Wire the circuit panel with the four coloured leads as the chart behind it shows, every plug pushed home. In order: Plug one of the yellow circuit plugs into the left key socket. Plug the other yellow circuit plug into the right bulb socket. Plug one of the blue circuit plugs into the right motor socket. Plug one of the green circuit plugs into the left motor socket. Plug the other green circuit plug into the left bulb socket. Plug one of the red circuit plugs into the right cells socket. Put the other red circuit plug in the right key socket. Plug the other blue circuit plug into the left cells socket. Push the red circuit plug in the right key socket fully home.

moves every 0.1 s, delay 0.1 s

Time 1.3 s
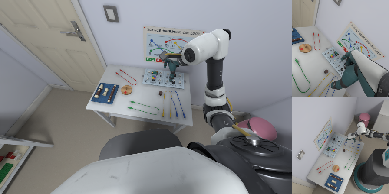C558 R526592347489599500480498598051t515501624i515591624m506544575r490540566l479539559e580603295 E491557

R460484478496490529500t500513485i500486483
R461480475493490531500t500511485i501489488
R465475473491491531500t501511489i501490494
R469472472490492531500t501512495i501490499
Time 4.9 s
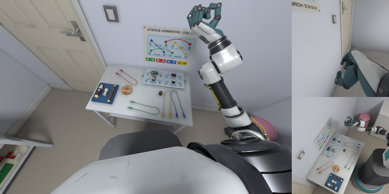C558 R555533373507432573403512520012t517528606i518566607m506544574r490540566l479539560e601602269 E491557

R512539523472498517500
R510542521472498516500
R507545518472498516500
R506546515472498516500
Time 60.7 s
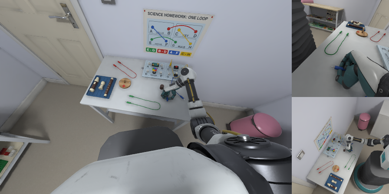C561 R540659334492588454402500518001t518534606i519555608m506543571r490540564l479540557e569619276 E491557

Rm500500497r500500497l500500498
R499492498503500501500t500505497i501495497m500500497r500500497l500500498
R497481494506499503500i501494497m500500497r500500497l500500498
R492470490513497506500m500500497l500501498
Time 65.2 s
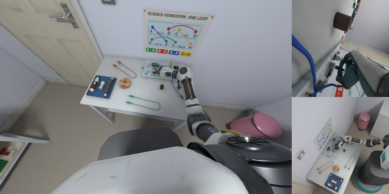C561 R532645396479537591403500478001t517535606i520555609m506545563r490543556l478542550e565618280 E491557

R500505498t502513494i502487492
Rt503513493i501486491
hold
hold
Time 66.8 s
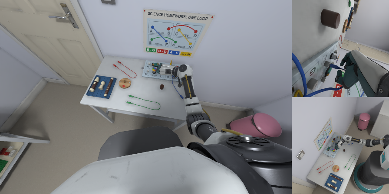C561 R532641396481542588402500479006t518532607i518562608m506544574r490540566l478539559e565618281 E491557

hold
Rt500505500i501495500
R499498499500499500500l501500500
Ri501495500
R500499499i500495500
Ri500495500
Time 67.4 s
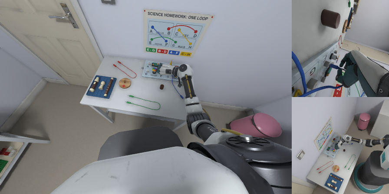C561 R532641396480542588403500478000t518536607i519556608m506544574r490540566l479539559e565618281 E491557

R500500499t499496500i500495500
R500501499t500498499i500499499
R500503499t501506496i502494496m500500499r500500499l500500499
R500504499t502514493i503489492m500500497r500500497l500500497
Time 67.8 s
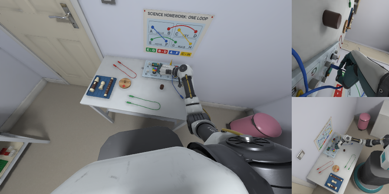C561 R532642396480542588403500478000t517535606i519554608m506544574r490540566l479539559e565618281 E491557

R501506499t502517491i503485490
R501508498t502516491m500500497r500500497
R501509497i503485490m500500497r500500497l501501498
R500509497t502516491m500500497l501501498
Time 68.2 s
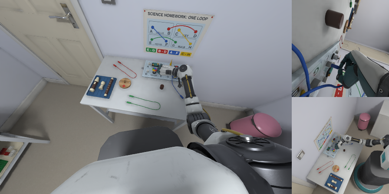C561 R532643397480542589403500478000t517537606i519553607m507544570r490540562l479540556e565618282 E491557

R501511496m500500497r500500497l501501498
R501514496m500500497l500500498
R501516496t503516490m500500497r500501497l500500498
R501518496
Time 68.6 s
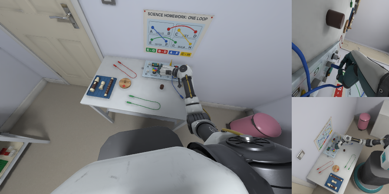C561 R532643397480540589402500478000t517538606i519553607m507544566r490541559l479540553e565618283 E491557

R501521496i504484489m500500497r500501498l500501498
R499500501500500500500
hold
Rm500501499r499501499l500501499
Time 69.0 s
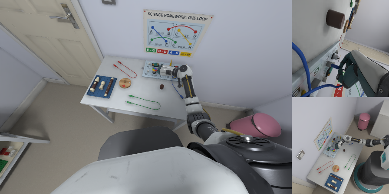C561 R532642397480541589402500478000t517538606i519552607m507544563r490541557l478541552e565617282 E491557

hold
hold
hold
R499499499t502515491i503485490r500501500
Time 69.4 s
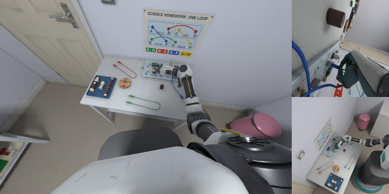C561 R532642397480540589402500478000t517538605i519552607m507545563r490542556l478542551e565617282 E491557

R499497498t502508495i502494495m500500502r500500502l501499502
R500496496t500497499i499506499m500499504r500499504l501497504
R501495492t500490502i498513500m499499510r500499505l501498507
R503492485t499488503i497514500r500499504
R504488479t500491502i498510501m500500506l500499504
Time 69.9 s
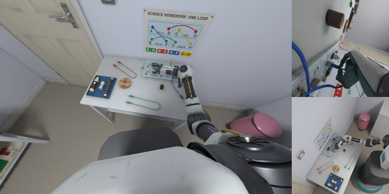C561 R533641395480540589402500478004t518533606i519561607m506543570r490541561l479540556e567618279 E491557

R505487474i499503501m500500503r500500502l500500502
R506486473t500499499r500500502
R504488476t500501499i500499500r500500502
R503490482r500500502
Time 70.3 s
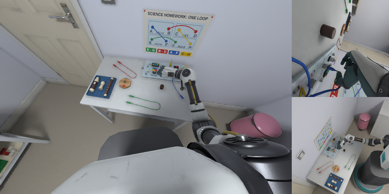C561 R535637386480540589402500478013t518527607i517567608m506543574r490541564l478539559e574619270 E491557

R501494489
Rr500499501
R499498499r500499501
hold
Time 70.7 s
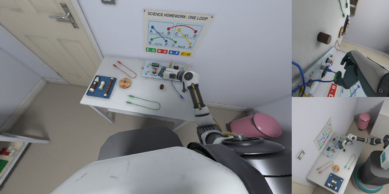C561 R535635382480540589402500478012t518528606i517567608m506543574r490540566l478540559e576619268 E491557

hold
R499498489497502502500t499497500i499502500
R500498479494505504500
R501498471489510508500i500502500
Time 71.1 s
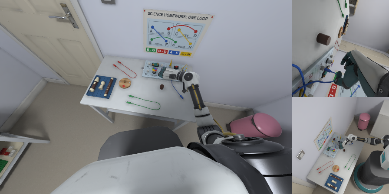C561 R536636379481543588402496481015t517526606i517568608m506543574r490540566l479540559e577620264 E491557

R502497471486514512500i500501500
R504497472483516514500
R506497473482517514500
R508497474482517514500
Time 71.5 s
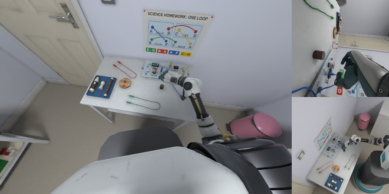C561 R538636368489558580402478503016t517525606i517569608m506543574r490540566l479540559e581620253 E491557

R510498474482516514500
R514497476483516514500
R518497480483516513500
R522497488483516514500
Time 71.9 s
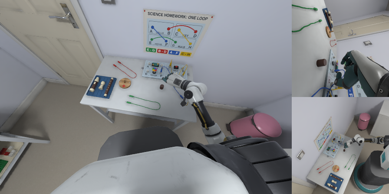C561 R543636359493574567411465529016t517525606i517569608m506543574r490540566l479540559e588617245 E491557

R525498497483516514500
R522498504485514512500
R516498508488511509500
R508498507493507505500
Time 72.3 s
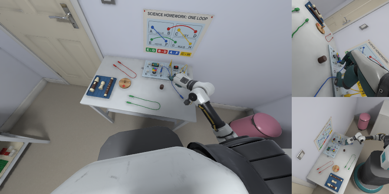C561 R551636359491585552425459552016t517525606i517569608m506543574r490540566l479540559e596610246 E491557

hold
hold
hold
hold
hold
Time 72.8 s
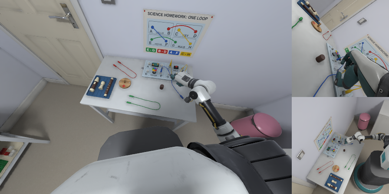C561 R552636359491586551427459555016t517525606i517569608m506543574r490540566l479540559e596610247 E491557

hold
R498499499
hold
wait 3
B501506500
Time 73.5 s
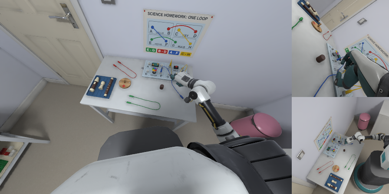C561 R552636359491586551427459555016t517525606i517569608m506543574r490540566l479540559e596611246 E491557

B504516500
B507529500
B509540500
B511550500
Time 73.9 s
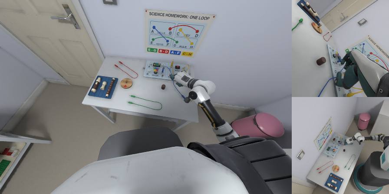C561 R550636359490586551427459555016t517525606i517569608m506543574r490540566l479540559e590611247 E491557

B512556500
B514562500
B514564500
B515565500
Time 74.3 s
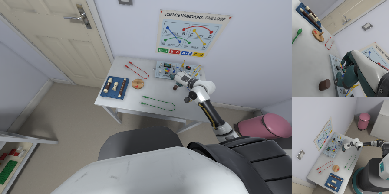C561 R551636359491586551427459555016t517525606i517569608m506543574r490540566l479540559e592611247 E491557

R500499500 B514564500
B513560500
B512554500
B511546500
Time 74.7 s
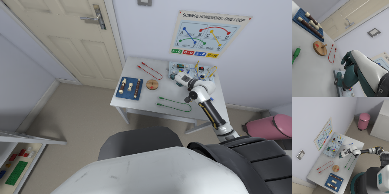C561 R553636359491586551427460555016t517525606i517569608m506543574r490540566l479540559e594610247 E491557

B508537500
B505526500
B503514500
hold
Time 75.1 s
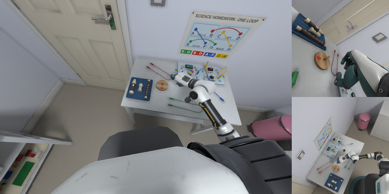C561 R553636359491586551427460555016t517525606i517569608m506543574r490540566l479540559e598610246 E491557

hold
hold
hold
hold
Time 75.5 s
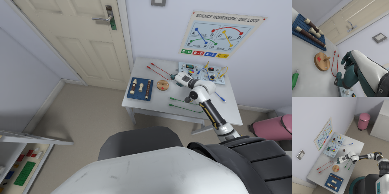C561 R552636359490586551427459555016t517525606i517569608m506543574r490540566l479540559e595610247 E491557

hold
hold
hold
hold
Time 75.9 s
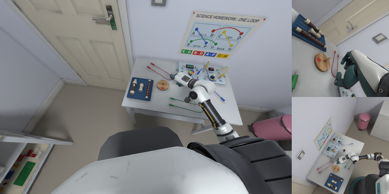C561 R552636359491586551427459555016t517525606i517569608m506543574r490540566l479540559e596611247 E491557

E492500
E469500
E436500
E403500
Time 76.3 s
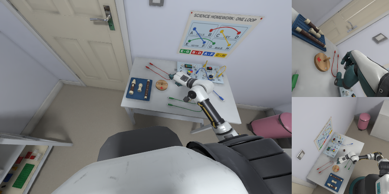C561 R544636362488586550424459551016t517525606i517569608m506543574r490540566l479540559e595611253 E487557

E382500
E378500
R499498499 E391500
E422500
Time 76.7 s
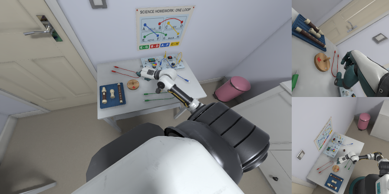C559 R483636369466586539409459511016t517525606i517569608m506543574r490540566l479540559e578611294 E460557

hold
hold
hold
hold
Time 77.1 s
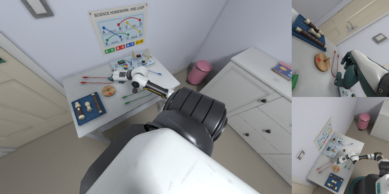C559 R456636363459586531409459492016t517525606i517569608m506543574r490540566l479540559e564611309 E448557

hold
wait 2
R500499503495504501500
R502500505490509501500
R507502502484515501500
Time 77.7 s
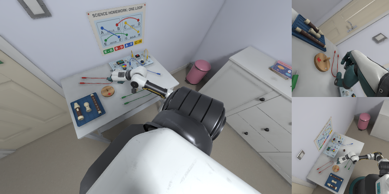C559 R456636363459587529409459496016t517525606i517569608m506543574r490540566l479540559e564611310 E448557

R512503496480519501500
R515504489477521502500
R515503484477521502500
R515503480476522502500
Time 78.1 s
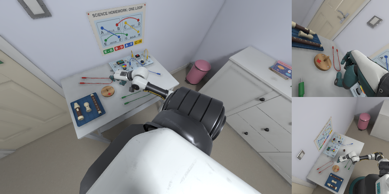C559 R460638361463592514413460529016t517525606i517569608m506543574r490540566l479540559e568610306 E448557

R516503477476522502500
R517505474476522503500
R518507471476522502500
R519509466476522502500
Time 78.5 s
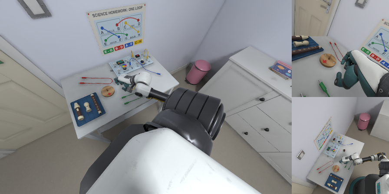C559 R467640352461592496428472563016t517525606i517569608m506543574r490540566l479540559e574610299 E448557

R520511462476521502500
R519517462479519502500
R516521466482516502500
R511523476488510501500
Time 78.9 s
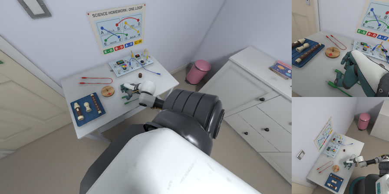C559 R474646337455587480449493586016t517525606i517569608m506543574r490540566l479540559e578611283 E448557

R506521486494505500500
R502514494
R500506498499500500500
hold
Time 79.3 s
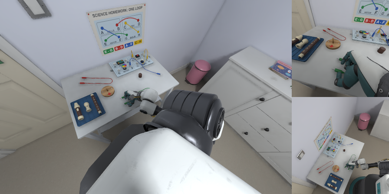C559 R477653332453585477455500589016t517525606i517569608m506543574r490540566l479540559e577613276 E448557

hold
hold
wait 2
R498499500
hold
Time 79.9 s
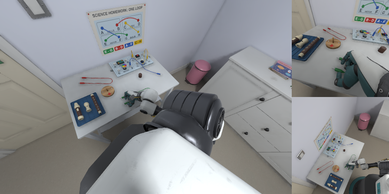C559 R477653332453585476455500589016t517525606i517569608m506543574r490540566l479540559e577613277 E448557

R498499500
hold
hold
R499505500t501505500i501495500
R499511499
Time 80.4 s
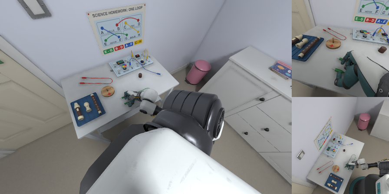C559 R476653332453585476455500589015t517526606i517568608m506543574r490540566l479540559e577613276 E448557

R500514499500501500500i501495500
R500512499i500495500
R499507500t500501500i500495500
R499504500t500501500i500495500
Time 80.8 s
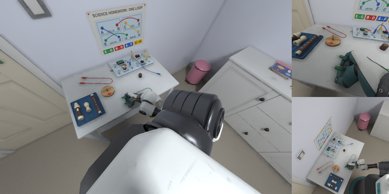C559 R476658332452585476455500589007t518530606i518562608m506543574r490540566l479540559e575615273 E448557

Rt500503500i501495500
Rt500504500i501495500
Rt500504500i501495500
Rt500502500i500499500
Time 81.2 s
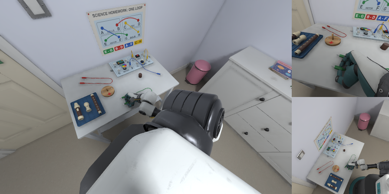C559 R476659333452585476455500589002t518533607i519557609m506543574r490540566l479540559e574615273 E448557

Rt500502499i500497498m500500499
Rt501505497i501494496m500500497r500500497l500500498
Rt501507496i502491495l501500497
Rm500500497r500500497
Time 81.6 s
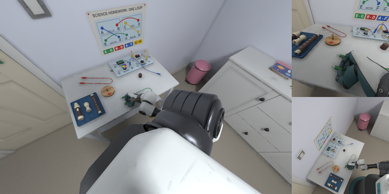C559 R476659332452585476455500589000t518534606i519556608m506543572r490540564l478540558e574615273 E448557

Rt501508497i501492496m500500497r500500497l501501498
Rm500500497r500500497l501500498
Rm500500497l500500498
R498493502502499498500t501511494i501489493m500500497r500500497l500500498
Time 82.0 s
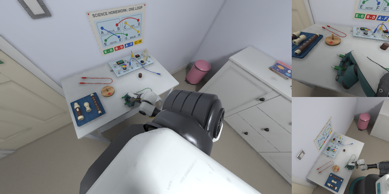C559 R476659332452585476455500589000t518534606i519555608m506544568r490540561l479540555e574615273 E448557

R497482507505498495500t502512494i502488493m500500497l500500498
R493470516511495491500t501513493i501487492m500500497r500501497l500501498
R489464526517492485500t502511494i500489493m500500497l500501498
R486463535521490481500t501507497i502492496l500501498
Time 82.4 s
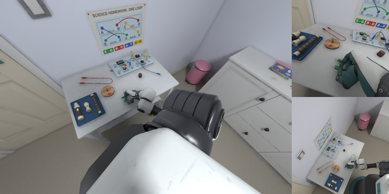C559 R475650338463592485450494586000t518534606i519555608m506544565r490540558l478541552e570617279 E448557

R484466541523490480500i501493496m500501498r500501499
R483470544523490479500t500506497l500501499
R482474546523490479500i501493496m500501499r500501499
R482477546523490479500t501508496i502492495r499502499
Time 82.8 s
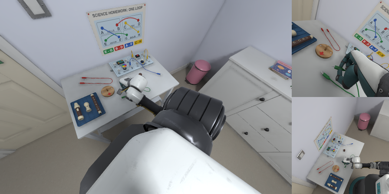C559 R470639356490599511436485575001t518534606i519555608m506545563r490541557l478542551e549625287 E448557

R482480548524489479500t501509495i502490494
R482482549524489479500t501510495i502489494
R482483550524489480500t501512494i502488493
R481486550524489480500t502513493i503487492
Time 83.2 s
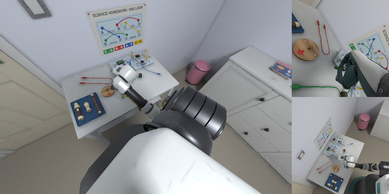C559 R465632377513590541422484560001t518534606i520555609m506545562r490543556l478542551e528627294 E448557

R481489550524489480500
R481493551525489480500
R481498552524490480500t501513493
R483505547523490481500
